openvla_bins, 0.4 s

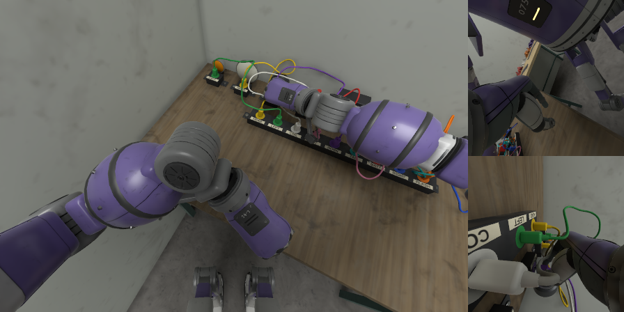R 127 -201 598, 8 -48 88, -97 -25 -5, 0, tips 9 38 122, 16 59 125, 6 45 63, -10 43 56. L 68 138 365, 38 28 88, -55 -69 46, 15, tips 15 -26 124, 15 -67 126, 6 -44 75, -10 -40 66. Base. Head 0 62. Camera 482, 0 -47 -88

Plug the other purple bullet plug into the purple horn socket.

132 131 133 123 118 133 0 128 128 128 128 126 127 128 128 127 128 128 128 128 128 128 128 128 128 38 128 128 128 128 128 128 128 128 128 128 128 128 128 128 128 128 128
